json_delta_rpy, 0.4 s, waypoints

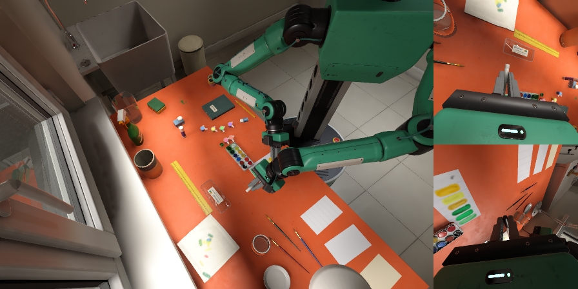R 468 -260 139, 70 19 -69, 47 60 64, 12. L 586 -339 136, 16 -50 -85, -58 -74 33, 9. Camera 904 -344 970, -49 -18 -85, -20 98 -8

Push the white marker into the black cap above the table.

{"right": {"position": {"x": 0.2, "y": -0.7, "z": -0.2}, "grip": 0.00}, "left": {"position": {"x": -3.6, "y": 2.2, "z": 0.2}, "rotation": {"roll": 0.1, "pitch": 0.1, "yaw": 0.0}, "grip": 0.00}}
